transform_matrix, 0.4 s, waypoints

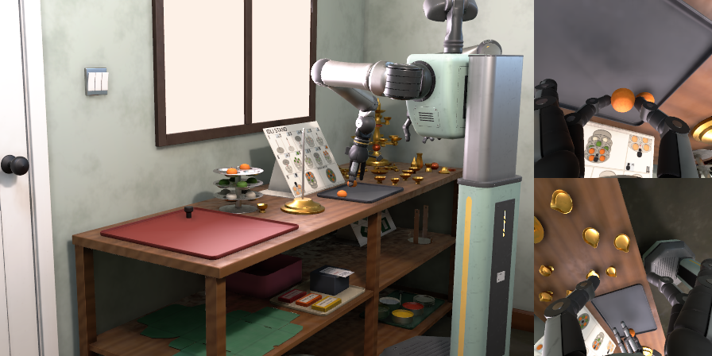R 489 -386 201, -1 0 -100, -100 0 1, 69, tips 0 -44 145, 23 102 129, 0 43 146, -23 100 131. L 480 17 60, 16 11 -98, -57 82 0, 31, tips 0 25 145, 23 -93 137, 0 -24 146, -23 -94 136. Base. Camera -1314 1949 532, 76 -63 -17, -64 -77 0
right matrix: -0.002 -1.000 -0.008 0.489 -1.000 0.002 -0.002 -0.386 0.002 0.008 -1.000 0.201; gripper: 0.069; thumb: 0.000 -0.044 0.145; index: 0.023 0.102 0.129; middle: 0.000 0.043 0.146; ring: -0.023 0.100 0.131
left matrix: -0.807 -0.567 0.163 0.480 -0.556 0.824 0.112 0.017 -0.198 0.000 -0.980 0.060; gripper: 0.031; thumb: 0.000 0.025 0.145; index: 0.023 -0.093 0.137; middle: 0.000 -0.024 0.146; ring: -0.023 -0.094 0.136
base: 0.000 0.000 0.000

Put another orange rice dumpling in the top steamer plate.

right matrix: -0.002 -1.000 -0.008 0.489 -1.000 0.002 -0.003 -0.386 0.003 0.008 -1.000 0.201; index: 0.023 0.102 0.130; middle: 0.000 0.043 0.147; ring: -0.023 0.103 0.128
left matrix: -0.821 -0.547 0.166 0.500 -0.536 0.837 0.108 0.103 -0.199 0.000 -0.980 0.129; gripper: 0.016; thumb: 0.000 0.020 0.144; index: 0.023 -0.090 0.139; middle: 0.000 -0.017 0.145; ring: -0.023 -0.095 0.136
